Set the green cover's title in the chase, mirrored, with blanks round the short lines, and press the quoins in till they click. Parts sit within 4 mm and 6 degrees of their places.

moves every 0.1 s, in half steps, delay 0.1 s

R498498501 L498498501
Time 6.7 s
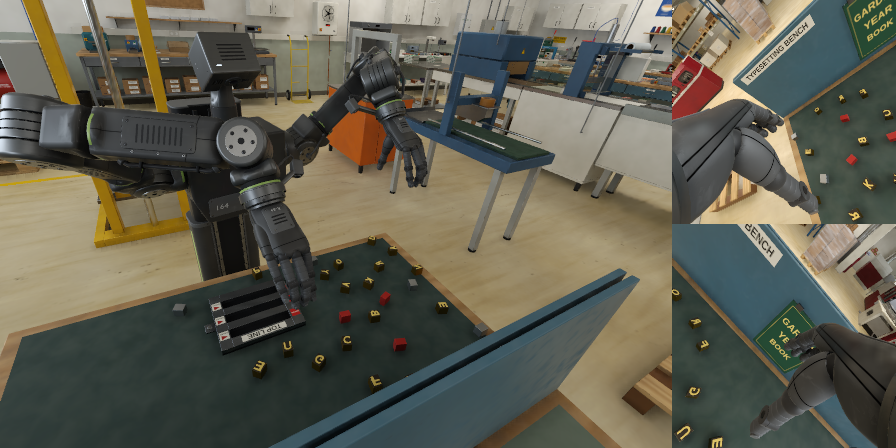C533 R487586341500600500559500419081t513490603i518589604m503590605r489590602l476588586e397543364 L537572410500600500441500581081t513510603i518411604m503410605r489410602l476412586e529533505

R498496501 L498496501
R498490501e502492499 L498490501e501490497
R497480502e502480499 L497478502e501480497
R497466502e502468499 L497466502e501466497
R497454502e502456499 L497454502e501456497
R498442501e503448501 L497444502e501446497
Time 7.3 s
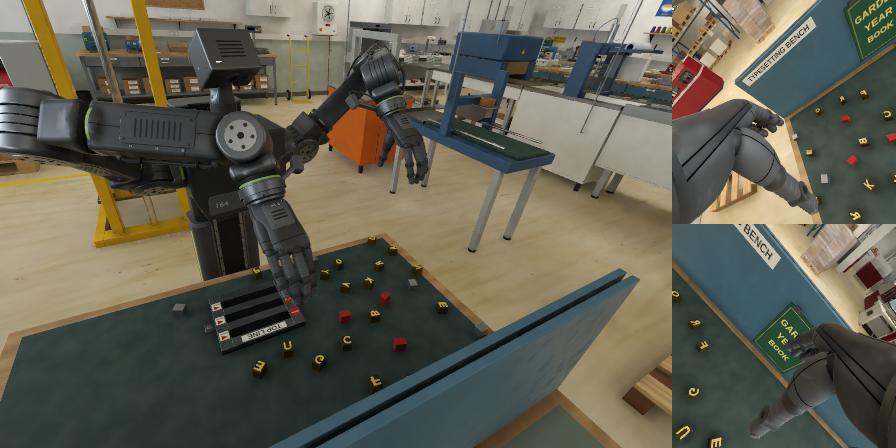C533 R487583341500600500559500419081t513490603i518589604m503590605r489590602l476588586e397539364 L537568410500600500441500581081t513510603i518411604m503410605r489410602l476412586e529528505

R498432501e503442501 L498432501e498440497
R498432501e503442501 L498432501e498440497
R497436502e503444501 L498436501e500442496
R497440502e502446499 L497440502e501444497
R498442501e502444499 L497442502e501444497
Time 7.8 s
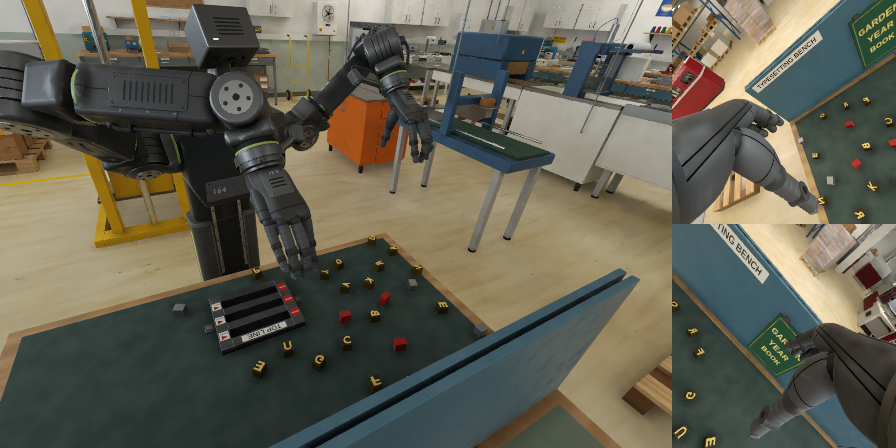C533 R487570341500600500559500419081t513490603i518589604m503590605r489590602l476588586e397527364 L537556410500600500441500581081t513510603i518411604m503410605r489410602l476412586e529517505

R498442501e502444499 L498440501e501442497
R498444501e502444499 L498442501e501442497
R497442502e502444499 L498442501e501442497
R497444502e502444499 L497444502e501442497
R497442502e502444499 L497442502e501442497
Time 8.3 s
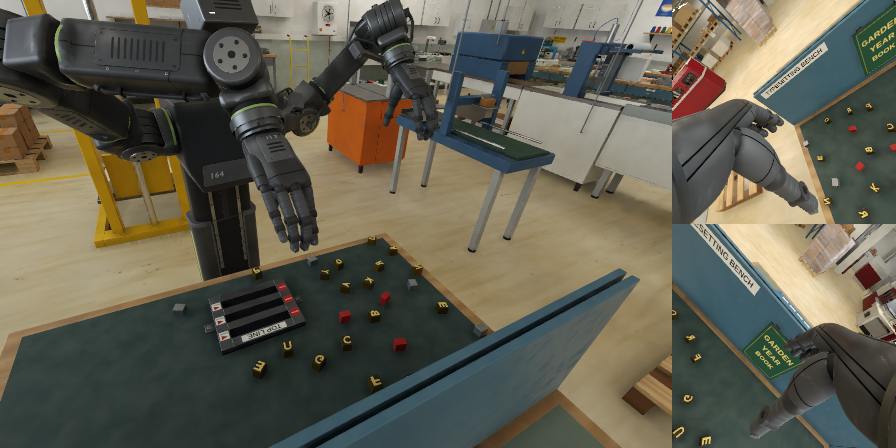C533 R487559341500600500559500419081t513490603i518589604m503590605r489590602l476588586e397516364 L537545410500600500441500581081t513510603i518411604m503410605r489410602l476412586e529506505

R498440501e503444501 L497440502e501442497
R498440501e503444501 L498442501e501444497
R498444501e502446499 L498444501e501444497
R497444502e502446499 L498444501e501444497
R497444502e502446499 L497444502e501444497
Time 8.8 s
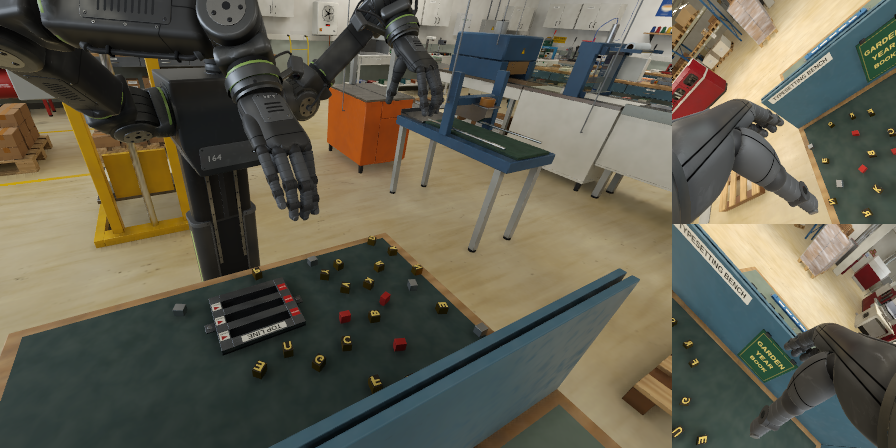C533 R487547341500600500559500419081t513490603i518589604m503590605r489590602l476588586e397505365 L537534410500600500441500581081t513510603i518411604m503410605r489410602l476412586e529495505

R497442502e502446499 L497442502e501444497
R498444501e502446499 L497444502e501444497
R498444501e502446499 L497442502e501444497
R498444501e502446499 L498444501e502444496
R497442502e502444499 L498442501e501442497
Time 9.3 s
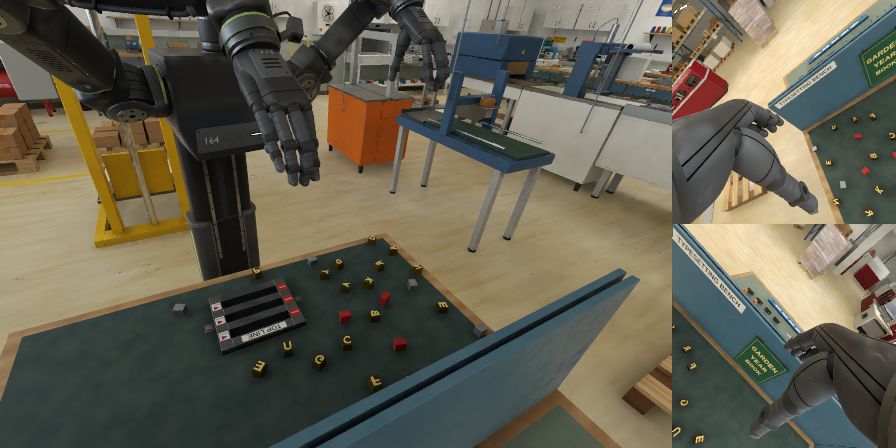C533 R487537340500600500559500419081t513490603i518589604m503590605r489590602l476588586e397494364 L537522410500600500441500581081t513510603i518411604m503410605r489410602l476412586e529483505

R497440502e502444499 L498442501e501442497
R497444502e502444499 L497444502e501442497
R497452502e503446498 L497452502e503444498
R498464501e502456496 L497462502e503454498
R498476501e503472498 L497476502
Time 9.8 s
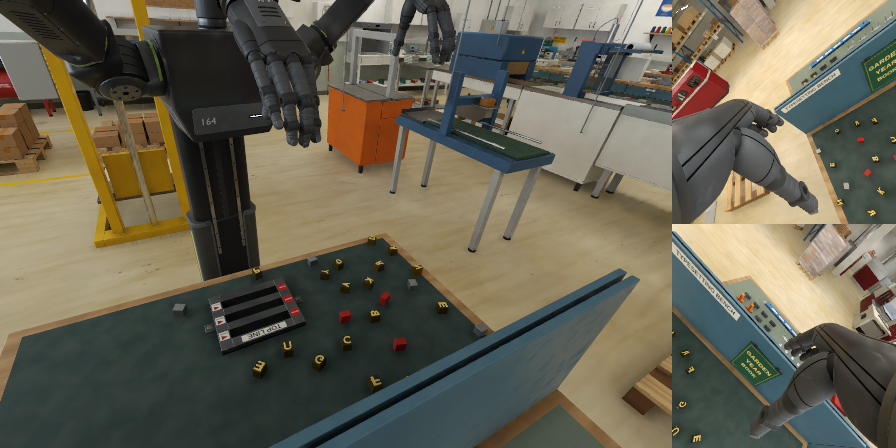C533 R487526341500600500559500419081t513490603i518589604m503590605r489590602l476588586e397483364 L537512410500600500441500581081t513510603i518411604m503410605r489410602l476412586e529473505

hold
L498494501
hold
hold
hold
hold
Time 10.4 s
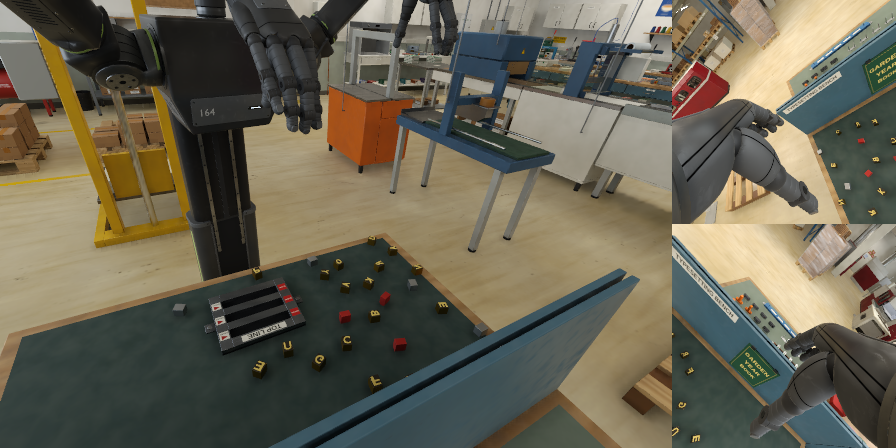C533 R487524341500600500559500419081t513490603i518589604m503590605r489590602l476588586e397481364 L537510410500600500441500581081t513510603i518411604m503410605r489410602l476412586e529471505

Li501500500r500507501l500501501
Lm501500500r500532497l501517506
Li502500500m502500500r501553476l505544499
Lr502548460l506553476
Lr502525458l504537460
Lr501505474
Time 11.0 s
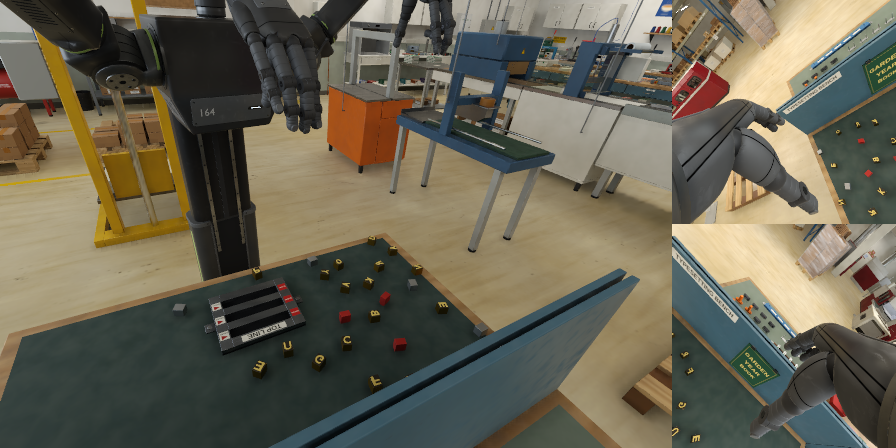C533 R487524340500600500559500419081t513490603i518589604m503590605r489590602l476588586e397481364 L537510410500600500441500581081t513510603i520411604m505410605r491467567l482467568e529471505

Lr500500492l500500485
Lr500500497l500499495
Lr500500498
Ri501500500r500493501l500499501 Lr500500498
Rm501500500r500468497l501483506
Ri502500500m502500500r501447476l505456499
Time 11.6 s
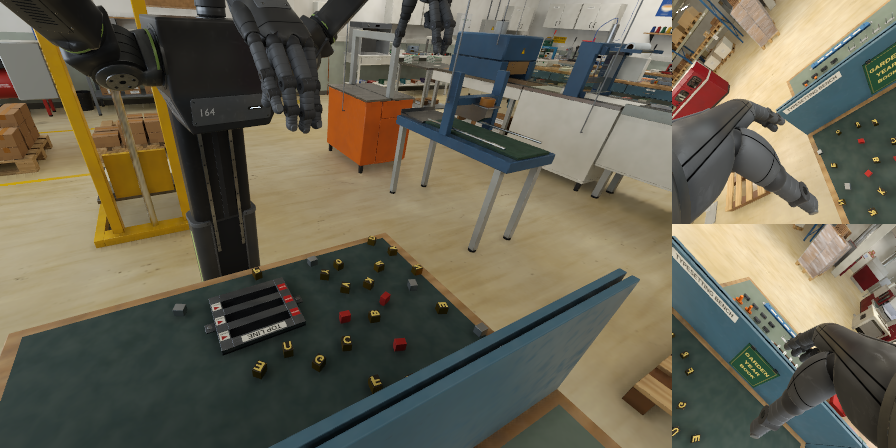C533 R487524340500600500559500419081t513490603i518589604m503590605r489580603l476584588e397481364 L537510410500600500441500581081t513511603i520411604m505410605r491467556l482467551e529471505

Rr502453458l506447476
Rr502475461l504463460
Rr500496476
Rr500500490l500501485
Rr500500495l501501495
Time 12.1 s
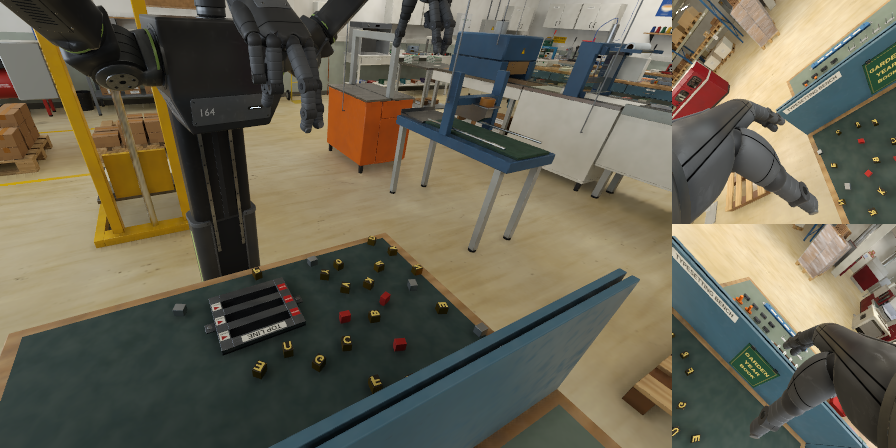C533 R487524341500600500559500419081t513489603i520589604m505590605r491534558l482533553e397481364 L537510410500600500441500581081t513511603i520411604m505410605r491467556l482467551e529471505

R498500504502500499500r501500498
R501508509508500497500r501500499
R508524523519500493500r500500499l500500499
R515542543535502485500
R524558563555504479500
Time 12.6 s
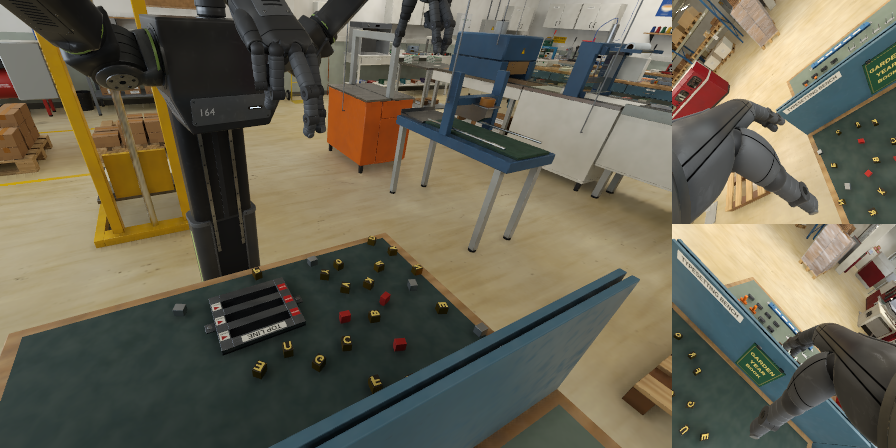C533 R489527344503600509559505419081t513489603i520589604m505590605r492534556l482533550e397483363 L537510410500600500441500581081t513511603i520411604m505410605r491467556l482467551e529471505

R527570584576508473500
R531570601594514469500
R532562614612522464500
R527546618631530464500
R523524611647542466500
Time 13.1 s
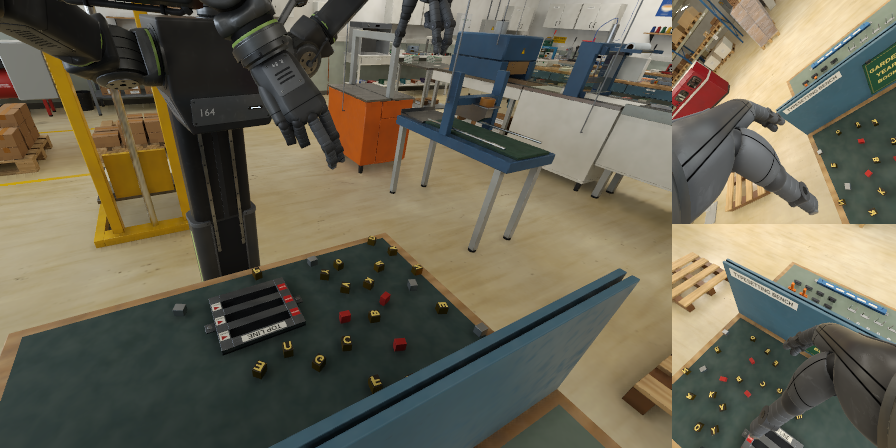C533 R496539365526573563556542428081t513489603i520589604m505590605r492534555l482533550e395498355 L537510410500600500441500581081t513511603i520411604m505410605r491467556l482467551e529471505

R515500590663552473500e454644465
R506484555676562479500
R495476510687572488500
R481482462696578499500
R465502418702582509500
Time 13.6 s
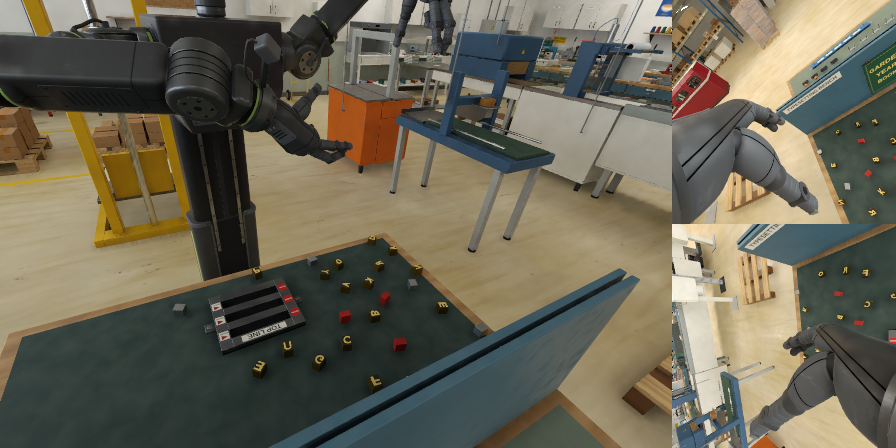C533 R499534375564474572546588490081t513489603i520589604m505590605r492534555l482533550e384525351 L537510410500600500441500581081t513511603i520411604m505410605r491467556l482467551e529471505

R447534382705584517500
R427576362705584524500
R406618359703582532500
R384656372699580537500
R366684400693580539500
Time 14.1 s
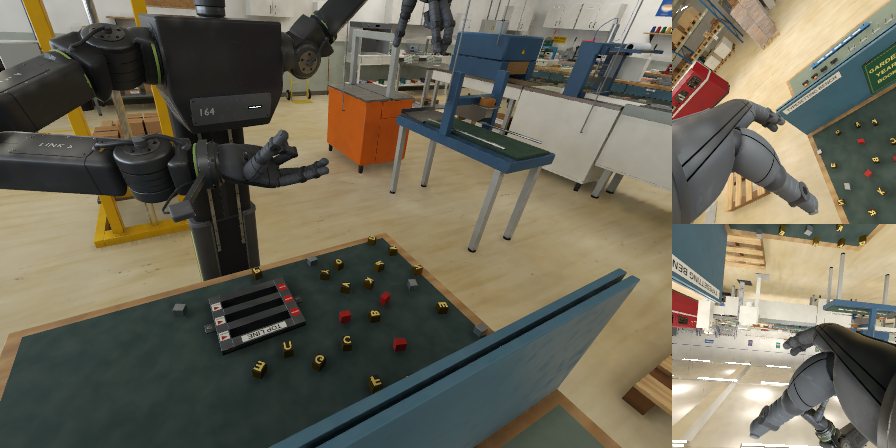C533 R486548347584460463554548569081t513489603i520589604m505590605r492534555l482533550e363547359 L537510410500600500441500581081t513511603i520411604m505410605r491467556l482467551e529471505

R353698437685578541500
R346700477674574543500
R342692515662570546500e412492558
R346674548649566548500e423480551
R353650574635560549500e435472543
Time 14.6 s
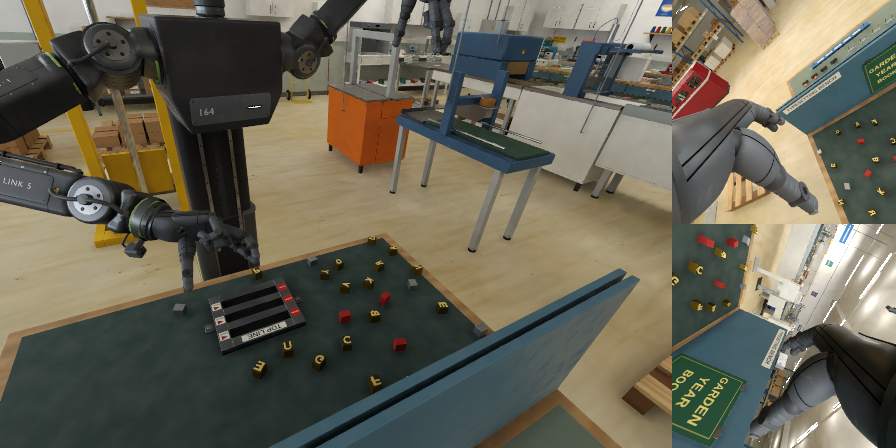C533 R456589340551554432584487553081t513489603i520589604m505590605r492534555l482533550e344550372 L537510410500600500441500581081t513511603i520411604m505410605r491467556l482467551e529471505

R364622591623556548500e447466536
R378596599607548546500e458462527
R394572598592542541500e468464520
R411552592576534537500e475470516
R429536578563526531500
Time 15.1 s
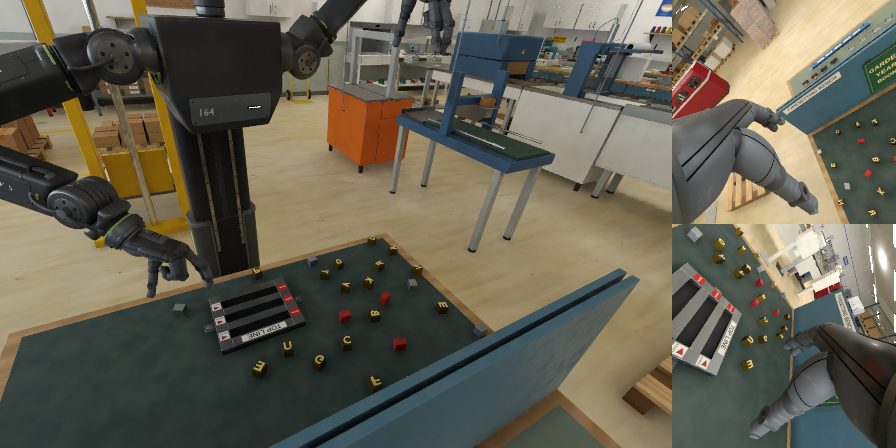C533 R432610359512597479599490512081t513489603i520589604m505590605r492534555l482533550e336543378 L537510410500600500441500581081t513511603i520411604m505410605r491467556l482467551e529471505

R447522562547520525500
R466512543530512517500
R481506526518508510500
hold
hold
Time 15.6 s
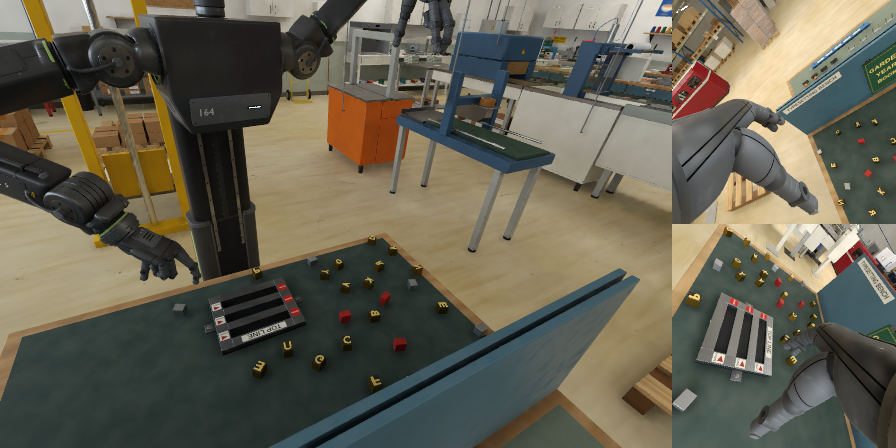C533 R424613368500600500600500502081t513489603i520589604m505590605r492534555l482533550e334540378 L537510410500600500441500581081t513511603i520411604m505410605r491467556l482467551e529471505

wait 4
R499498503
R499496503
hold
hold
hold
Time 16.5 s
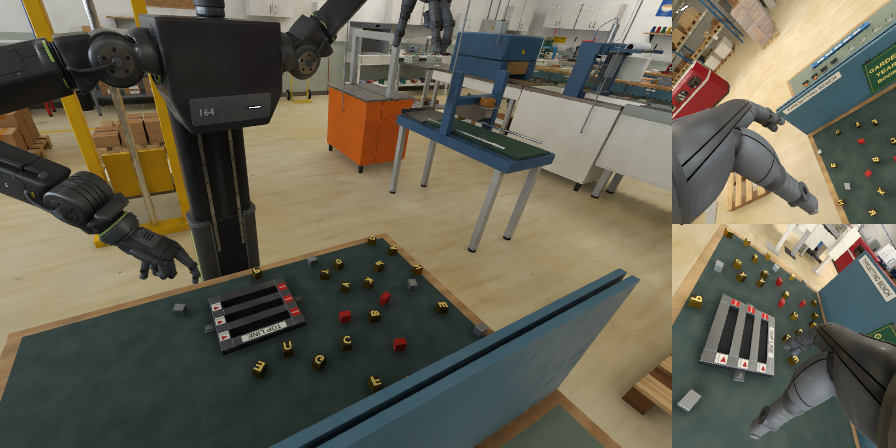C533 R424613368500600501600500501081t513489603i520589604m505590605r492534555l482533550e334539378 L537510410500600500441500581081t513511603i520411604m505410605r491467556l482467551e529471505

R499498503t500502501i500495501m500498500 L495524510500506500500t500498501i500505501m500502500
R499496503t500507501i500490501m500492500 L491554520500514500500t500493501i500510501m500508500
Rt500511501i500486501m500488500 L487592532500524500500t500489501i500514501m500512500
Rt500512501i500488500m500488500 L485620540500534500500t500488501i500512500m500512500
Rt500512500i500489500m500488500 L481638545500538500500t500488500i500511500m500512500
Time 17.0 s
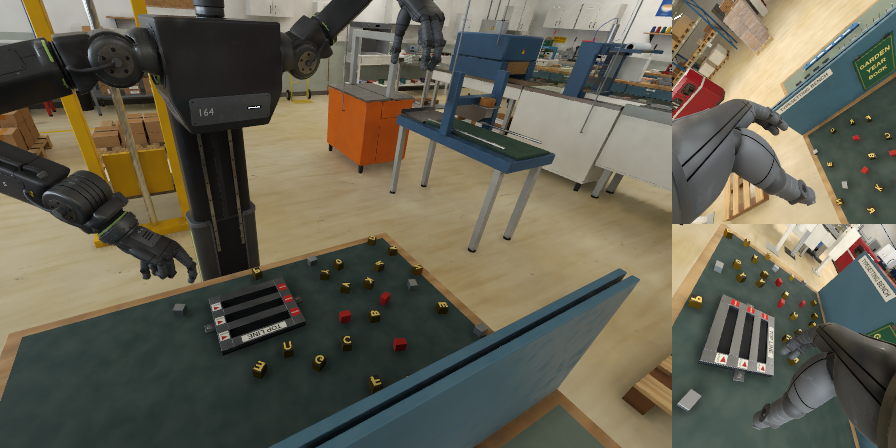C533 R424612368500600501600500501065t513500605i520575606m505579605r492534555l482533550e334539378 L535522413500600500450500587065t513500605i520425606m505421605r491467556l482467551e533477509

Rt500512500i500489500m500488500 L478646547500540500500t500488500i500511500m500512500
Rt500511500i500495500m500489500 L475650547498542501500t500489500i500505500m500511500
Rt500505500i500496500m500495500 L475650547499542503500t500495500i500505500m500505500
Rt500504500i500498500m500496500 L475650547501542502500t500496500i500502500m500504500
Rt500503499i500497499m500498499 L475648547500542500500t500497500i500503500l501500499e529618538
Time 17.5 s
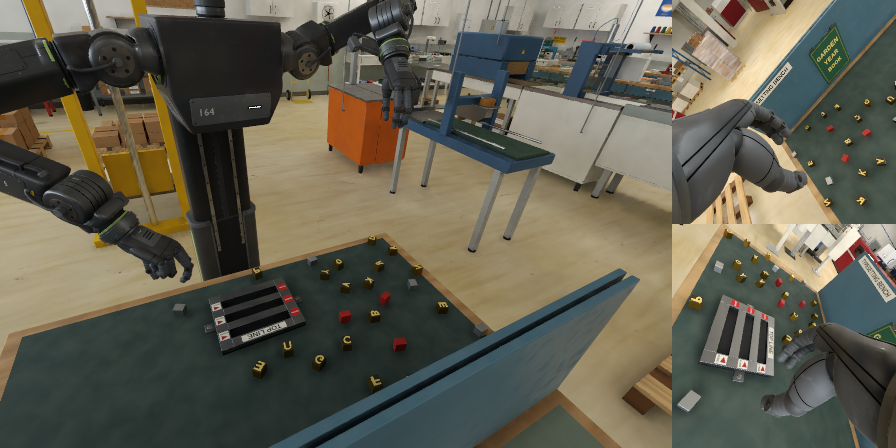C533 R424612368500600501600500501041t513512605i520565606m505566605r492534555l482533550e334539378 L532551422500600500476500597041t513488605i520435606m505434605r491467556l482467551e542496518

Rt501519496i499489498m500490497r500500498l500500498 L475650547500540500500t501481496i499510498m500510497r500499498l501500498e522622538
Rt500502500i500498500m500498500r500500501l500499500 L475650547500540500500t500498500i500502500m500502500r500499500l501500500e513616535
Rt500497501i500502501m500502501r500500501l500499500 L476650548500540500500t500502500i500498500m500498500e503598531
Rr500500501l500500501 L476650548500540500500r500500501l500500501e500574522
L476648548500540500500e504538502
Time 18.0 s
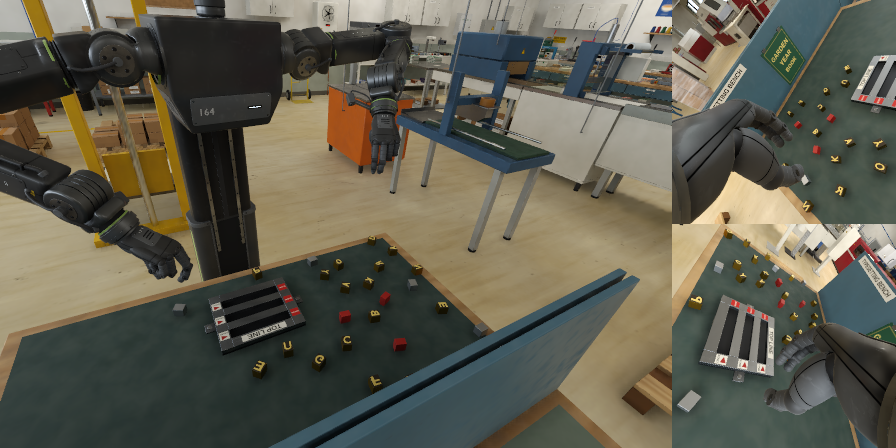C533 R424612368500600501600500501035t513516605i520563606m505564605r492534556l482532550e334539378 L527581431500600500504500600035t513484604i520437605m505436605r491466556l482467550e545518524

L478646547500540500500t500502500e512512478
R498498501 L478636544500538500500
L481620538500534500500
L483594530500526500500
L486568523500520500500
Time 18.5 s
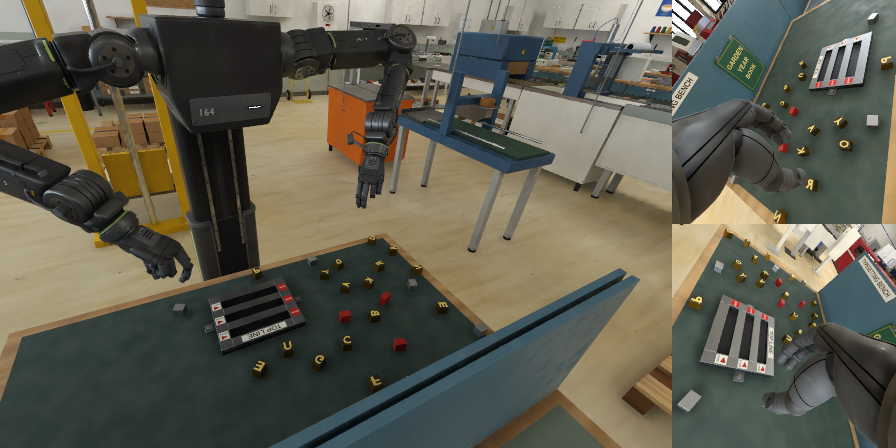C533 R424612368500600501600500501037t513514605i520564606m505565605r492534556l482533550e334539378 L524607438500600500528500596038t513485604i520436605m505435605r491466556l482467550e548519518

L491540515
hold
L496506505
hold
hold
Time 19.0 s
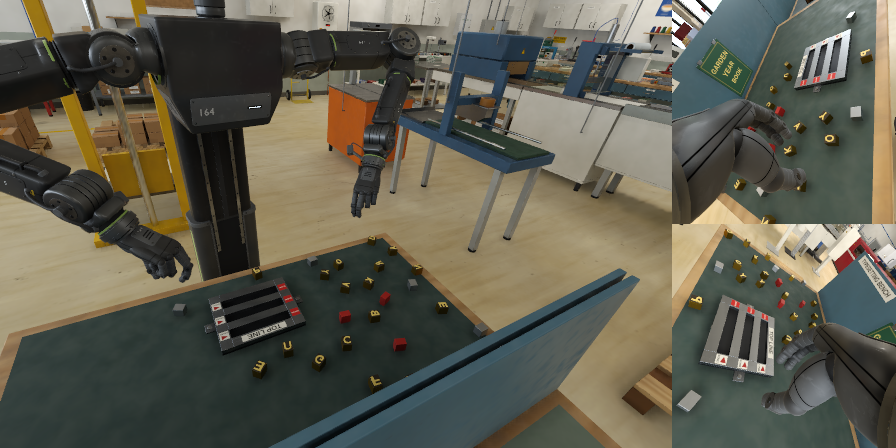C533 R424612368500600501600500501037t513514605i520564606m505565605r492534556l482533550e334539378 L523613440500600500533500594038t513486604i520436605m505435605r491466556l482467550e549520515

hold
hold
hold
L499498503
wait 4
B506500497
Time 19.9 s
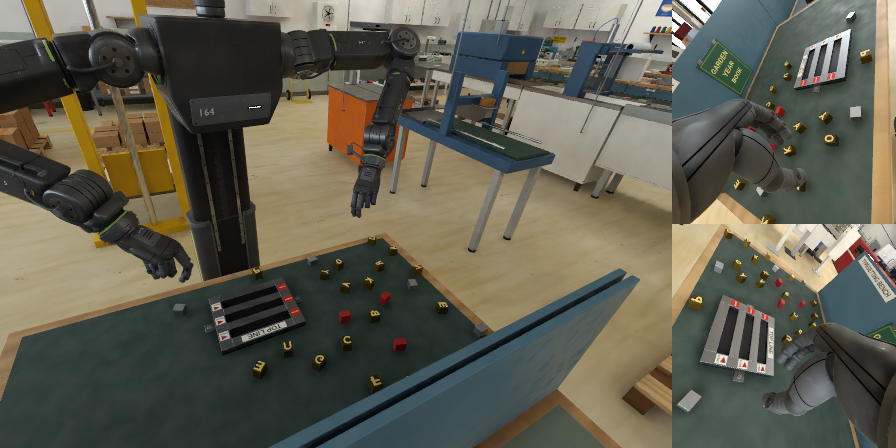C533 R424612368500600501600500501037t513514605i520564606m505565605r492534556l482533550e334539378 L523613440500600500533500595038t513486604i520436605m505435605r491466556l482467550e549520515

B517501492
B529502486
B539503481
L507504493 B547503478
B551503476
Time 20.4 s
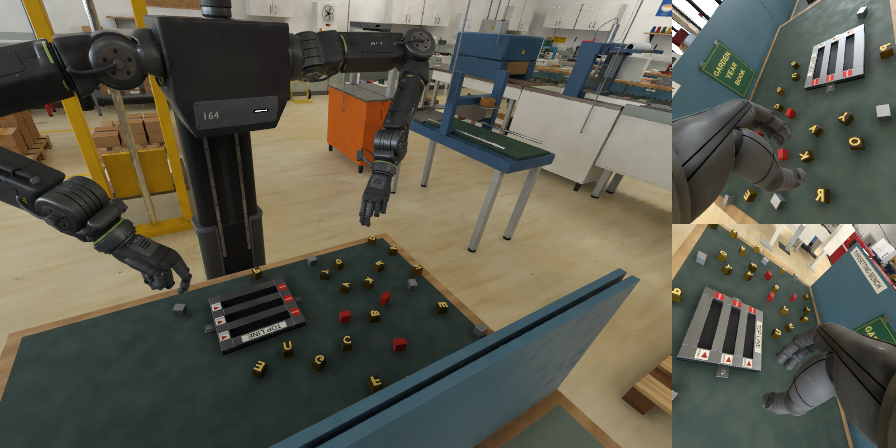C533 R429612356500600501600500496038t513514605i520564606m505565605r492534556l482533550e340539370 L531612422500600500538500593038t513486604i520436605m505435605r491466556l482467550e562520495

B552503475
B550503476
B545503479
B537502482
B528501487
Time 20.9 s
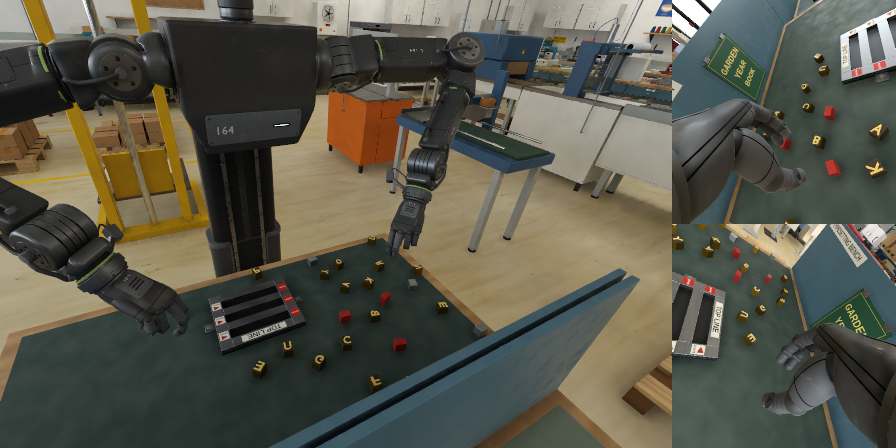C533 R435612335500600501599500487038t513514605i520564606m505565605r492534556l482533550e347539358 L543613393500600500546500589038t513486604i520436605m505435605r491466556l482467550e579521464

B516501492
hold
hold
hold
hold
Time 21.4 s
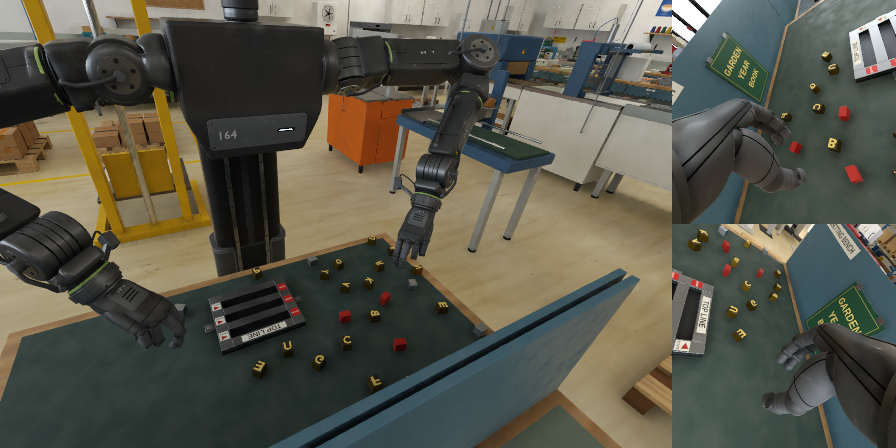C533 R435612333500600500599500486038t513514605i520564606m505565605r492534556l482533550e348538356 L543612389500600499547500588038t513486604i520436605m505435605r491466556l482467550e581521459

hold
hold
L499500498
hold
hold
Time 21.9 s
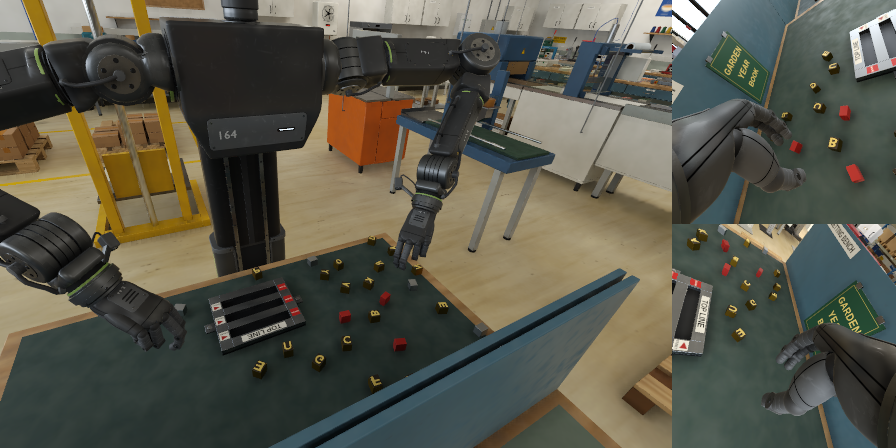C533 R435612332500600501599500486038t513514605i520564606m505565605r492534556l482533550e348539356 L544613388500600500547500588038t513486604i520436605m505435605r491466556l482467550e581520459

hold
hold
hold
hold
L506500506501498497500
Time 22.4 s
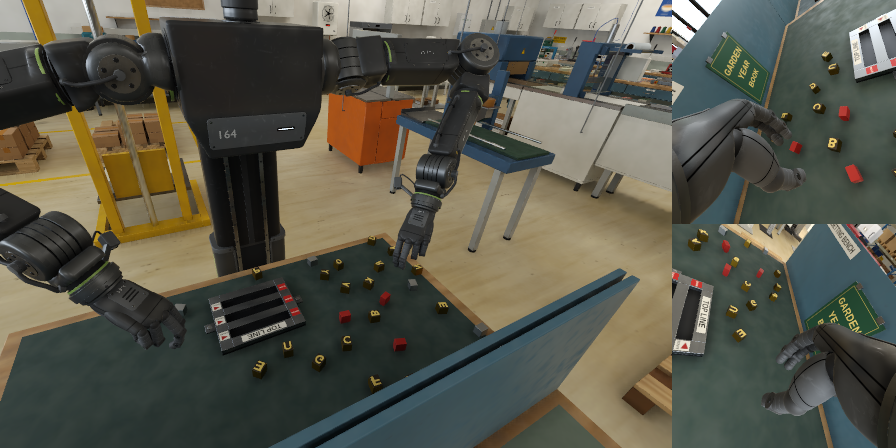C533 R435612332500600501599500486038t513514605i520564606m505565605r492534556l482533550e348539356 L544613388500600500547500588038t513486604i520436605m505435605r491466556l482467550e581520458

L521502510501498494500
L538504516502496489500
L554508522503494486500e490510540
L564512530505492482500
L566518536508492483500e483534563
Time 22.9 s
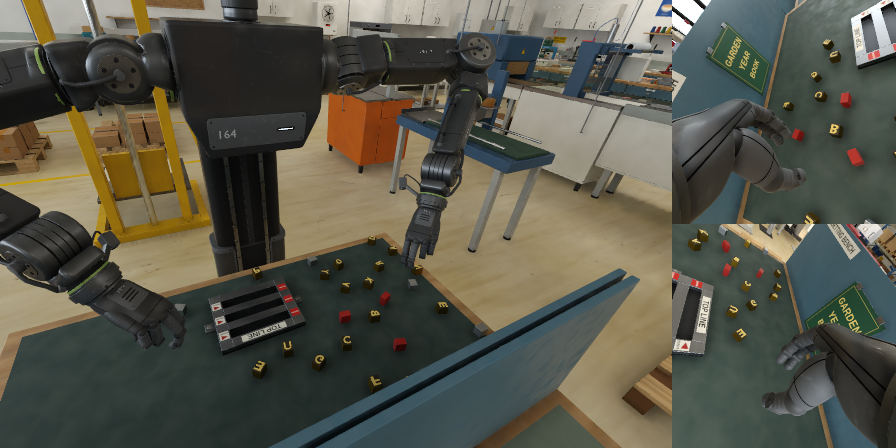C533 R435612332500600501599500486038t513514605i520564606m505565605r492534556l482533550e348539356 L552614391507600501544496590038t513486604i520436605m505435605r491466556l482467550e580521464

L558524539509494485500e481544559
L542532537510500489500e479558556
L520538528510506496500e468588558
L492544514507516503500e477588531
L462544493504526510500e484590508
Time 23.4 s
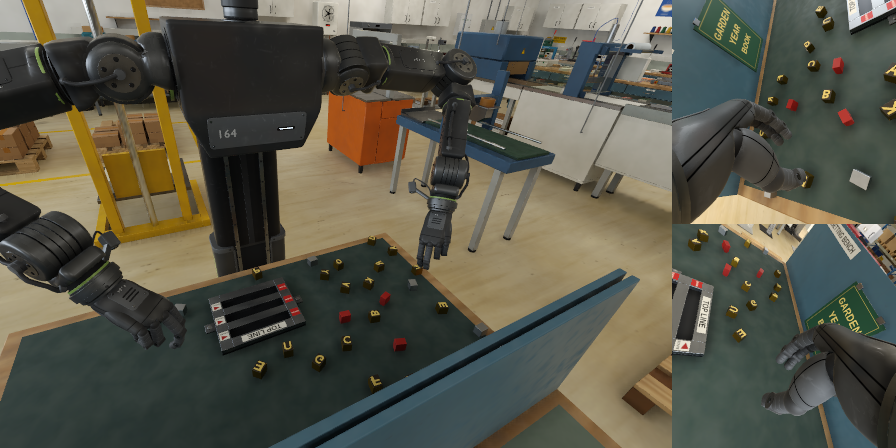C533 R435612332500600501599500486038t513514605i520564606m505565605r492534556l482533550e348539356 L560620398513599508543487589038t513486604i520436605m505435605r491466556l482467550e575533475

L439540475501538513500e489590483
L425532460499544517500e492590465
L417524451496550517500e495584451
L415514448495552515500e499572442
L420506449494552513500e501558438
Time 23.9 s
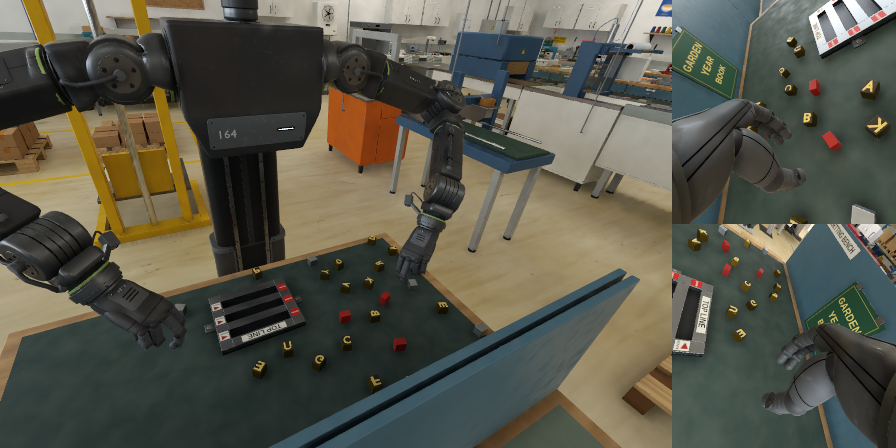C533 R435612332500600501599500486038t513514605i520564606m505565605r492534556l482533550e348539356 L546627391505600505568493573038t513486604i520436605m505435605r491466556l482467550e574550470

L430500457493546511500e501544442
L445498466494538509500e501530450
L462496477494526506500e501520464
L478496488497516502500e500510478
hold
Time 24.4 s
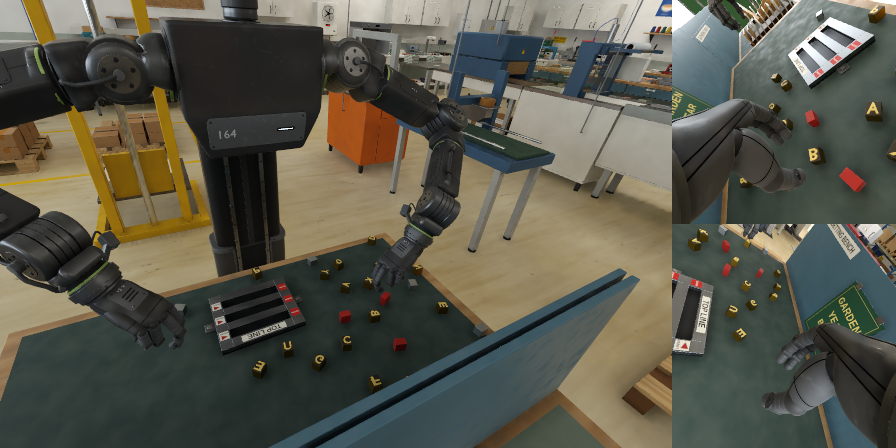C533 R435612332500600501599500486038t513514605i520564606m505565605r492534556l482533550e348539356 L536627384500600501584499554038t513486604i520436605m505435605r491466556l482467550e574557460

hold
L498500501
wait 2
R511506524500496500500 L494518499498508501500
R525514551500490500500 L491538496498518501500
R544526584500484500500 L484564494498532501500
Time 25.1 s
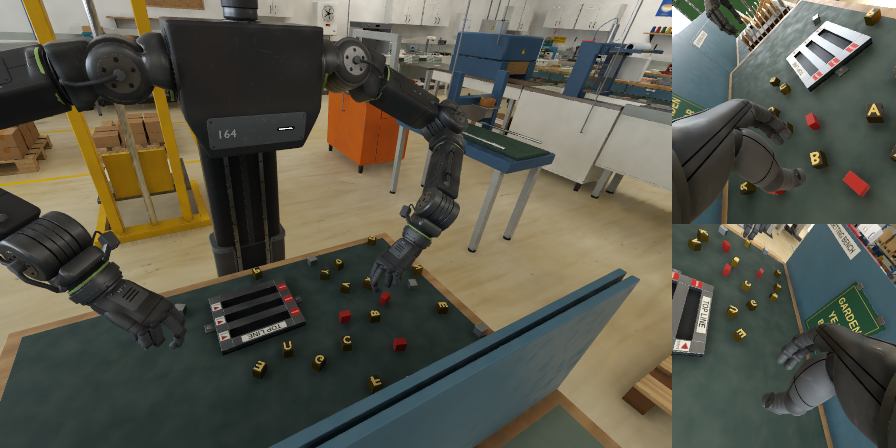C533 R436613334500600501599500487038t513514605i520564606m505565605r492534556l482533550e348541356 L535629383500600500586500551038t513486604i520436605m505435605r491466556l482467550e573559459

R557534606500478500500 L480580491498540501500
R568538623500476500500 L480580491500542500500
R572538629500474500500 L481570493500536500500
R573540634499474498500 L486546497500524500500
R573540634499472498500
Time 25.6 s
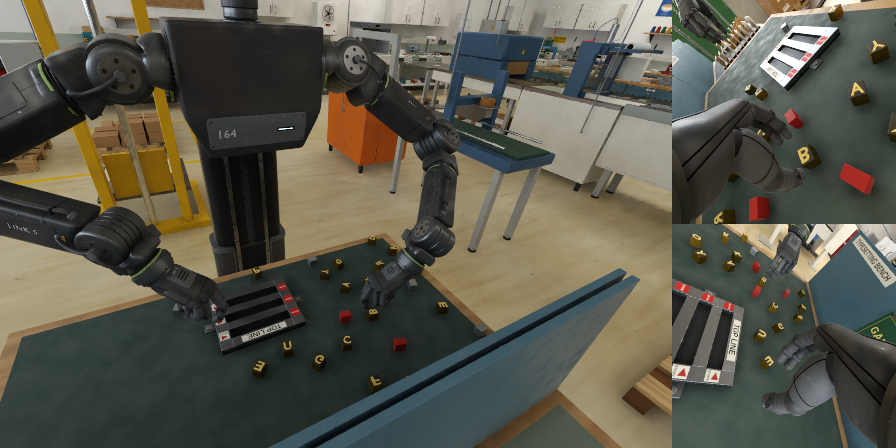C533 R448620355499600501600501502038t513514605i520564606m505565605r492534556l482533550e354562362 L532643381499600500596501529038t513486604i520436605m505435605r491466556l482467550e568569451

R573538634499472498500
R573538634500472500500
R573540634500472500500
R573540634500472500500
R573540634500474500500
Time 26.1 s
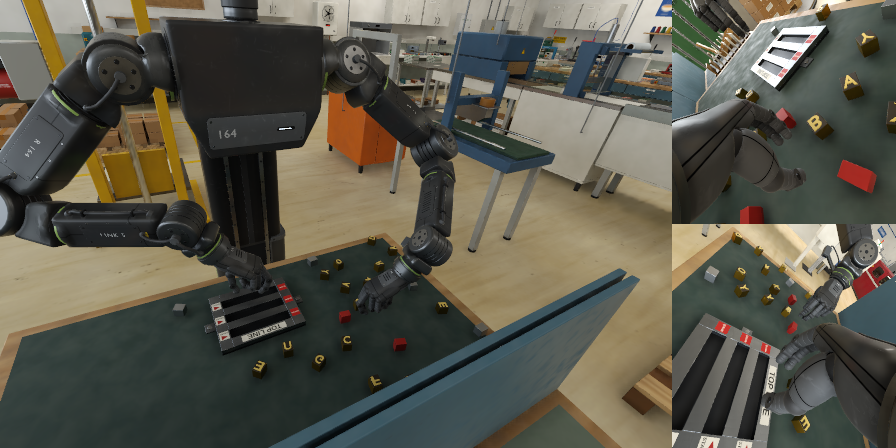C533 R463629381500600500598500521038t513514605i520564606m505565605r492534556l482533550e368583372 L531645381499600500597501525038t513486604i520436605m505435605r491466556l482467550e568570450

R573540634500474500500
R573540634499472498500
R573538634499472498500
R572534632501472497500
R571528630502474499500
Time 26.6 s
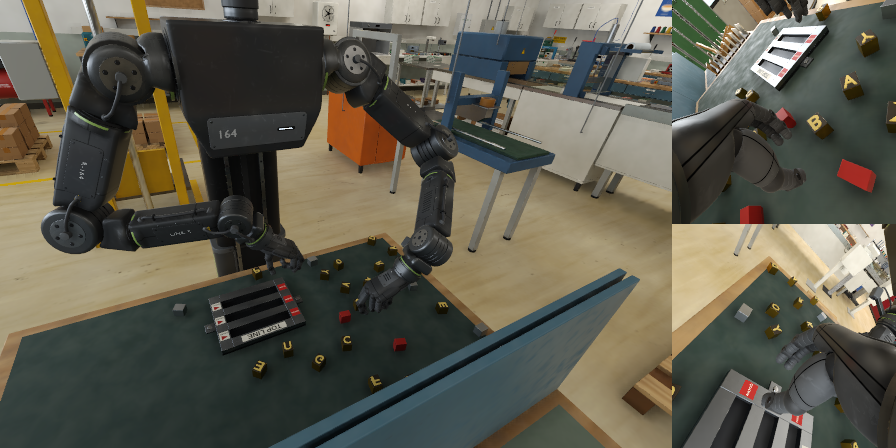C533 R478637407499600500592501539038t513514605i520564606m505565605r492534556l482533550e386596386 L531645381499600500597501526038t513486604i520436605m505435605r491466556l482467550e568570450

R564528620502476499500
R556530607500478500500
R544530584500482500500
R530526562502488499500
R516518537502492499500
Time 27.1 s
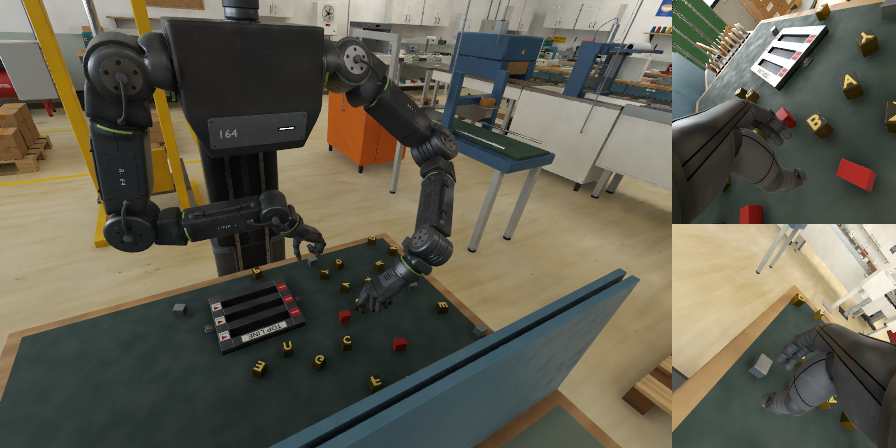C533 R490643428499600499585501552038t513514605i520564606m505565605r492534556l482533550e401601395 L531645381499600500597501526038t513486604i520436605m505435605r491466556l482467550e568570450

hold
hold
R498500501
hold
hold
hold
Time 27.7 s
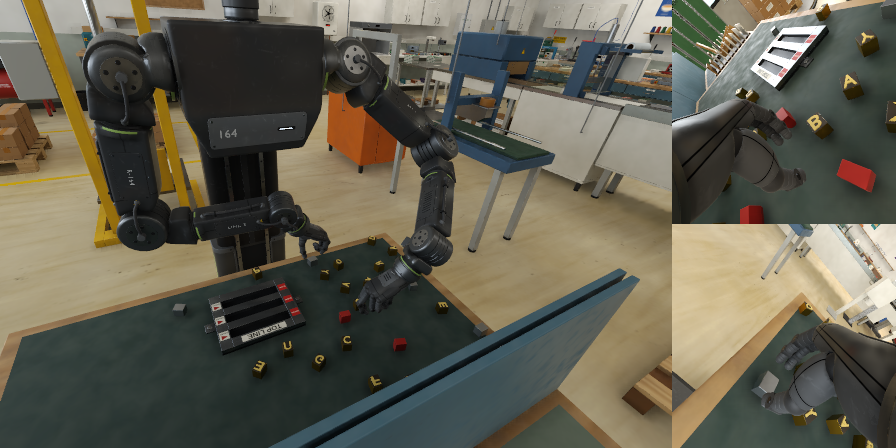C533 R491645431500600500584500554038t513514605i520564606m505565605r492534556l482533550e402601396 L531645381499600500597501526038t513486604i520436605m505435605r491466556l482467550e568570450

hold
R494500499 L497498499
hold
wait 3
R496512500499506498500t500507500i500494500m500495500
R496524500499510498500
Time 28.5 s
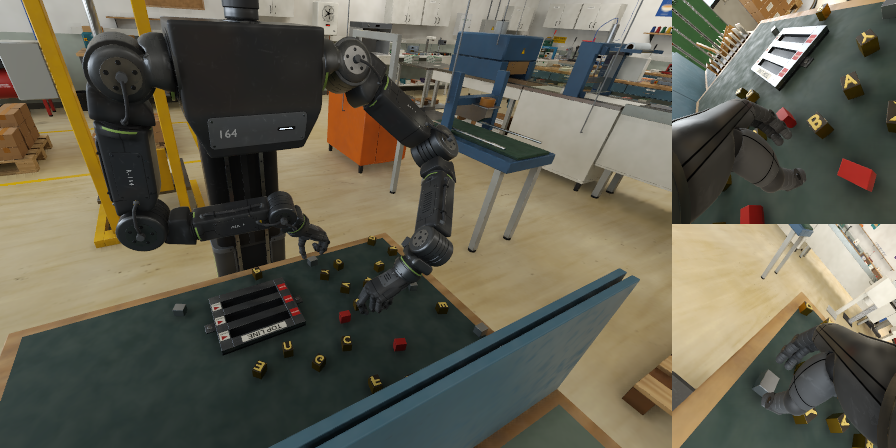C533 R491645431500600500584500554037t513514605i520564606m505565605r492534556l482533550e402601396 L531645381499600500597501526038t513486604i520436605m505435605r491466556l482467550e568570450

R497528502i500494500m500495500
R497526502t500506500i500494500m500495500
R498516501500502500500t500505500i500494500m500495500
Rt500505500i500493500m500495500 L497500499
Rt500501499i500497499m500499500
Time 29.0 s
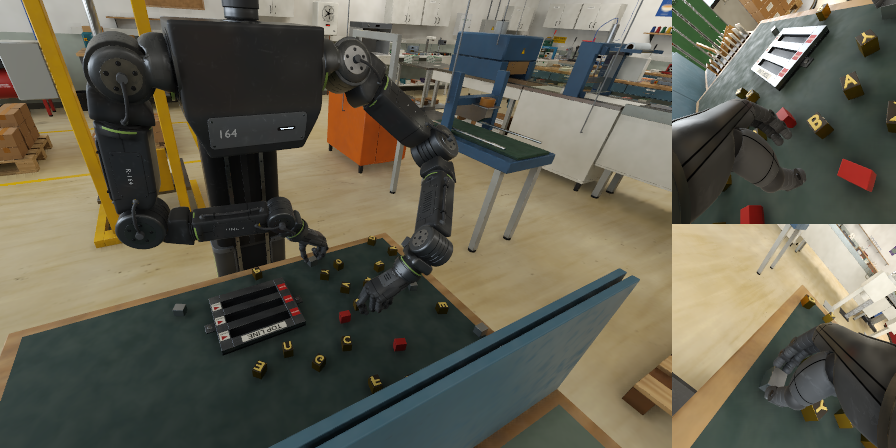C533 R491649431500600500586500551021t513522605i520555606m505557605r492534556l482533550e401601397 L531645381499600500597501526038t513486604i520436605m505435605r491466556l482467550e568570450

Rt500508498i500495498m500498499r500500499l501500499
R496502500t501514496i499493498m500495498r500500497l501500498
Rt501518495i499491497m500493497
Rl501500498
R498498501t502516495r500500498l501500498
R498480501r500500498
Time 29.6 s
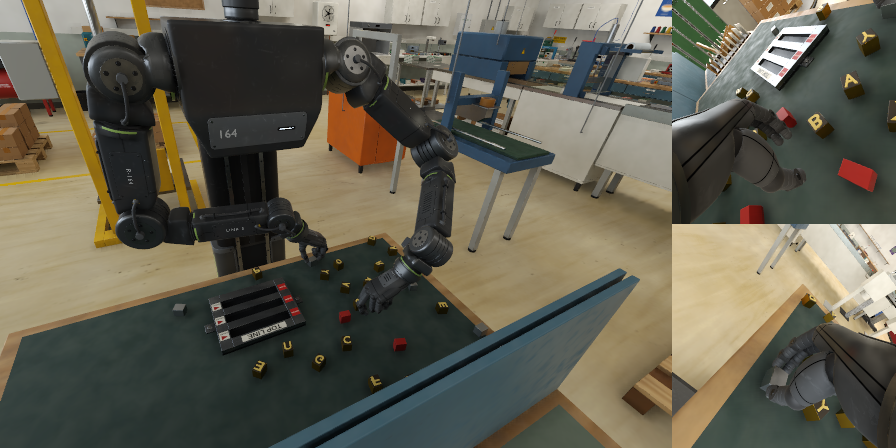C533 R491650431500600500586500551019t512523605i520554605m506556605r492534553l483533548e401601397 L531645381499600500597501526038t513486604i520436605m505435605r491466556l482467550e568570449

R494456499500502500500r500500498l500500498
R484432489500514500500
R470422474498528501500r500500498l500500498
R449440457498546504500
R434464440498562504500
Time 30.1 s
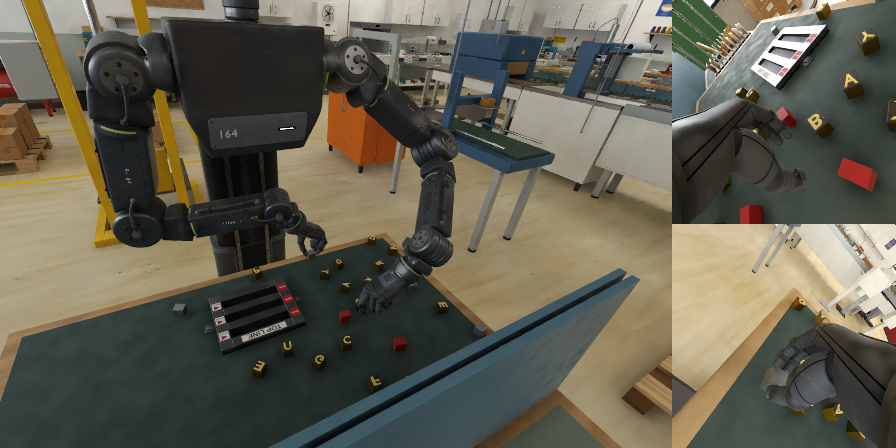C533 R489640429500600500590500543019t513523604i520554605m506556605r492533550l482533545e395600400 L531645381499600500597501526038t513486604i520436605m505435605r491466556l482467550e568570449

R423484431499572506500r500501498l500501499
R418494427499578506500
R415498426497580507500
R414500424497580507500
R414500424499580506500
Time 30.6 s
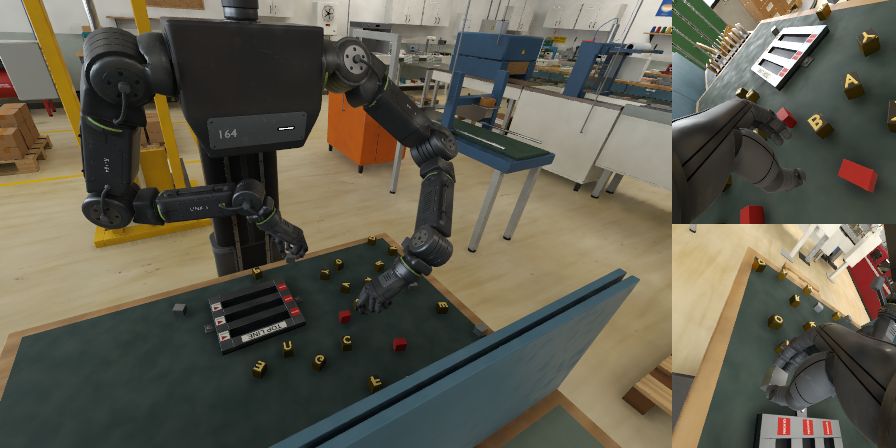C533 R474637415496600501600504495019t513523604i520554605m506556605r492534548l482534544e377592409 L531645381499600500597501526038t513486604i520436605m505435605r491466556l482467550e568570449

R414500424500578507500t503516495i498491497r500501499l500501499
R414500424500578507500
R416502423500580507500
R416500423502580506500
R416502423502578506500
